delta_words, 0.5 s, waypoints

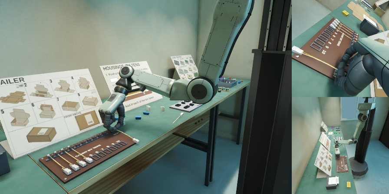R -140 356 759, 5 100 -6, -68 -1 -73, 0, tips 23 49 128, 27 63 130, 8 54 76, -13 52 68. Base. Camera 1157, 0 26 96, 100 2 0

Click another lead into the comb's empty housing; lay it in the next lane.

R left 7 up 1 away 5 tipleft 1t503511493i500490494m500500500r500499501 B500500500
